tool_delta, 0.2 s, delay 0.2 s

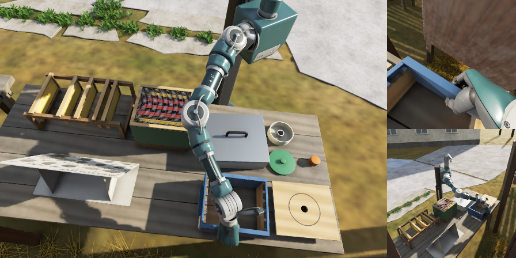R 208 995 103, 22 95 20, -4 22 -98, 12, tips 16 32 124, 21 59 125, 4 59 126, -12 58 122, -28 55 110. Base. Camera 1052, 4 87 49, 100 -5 0

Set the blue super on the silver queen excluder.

R516481418504500501488t502523491i499486495m501491496r500494498l501500500 B500500500
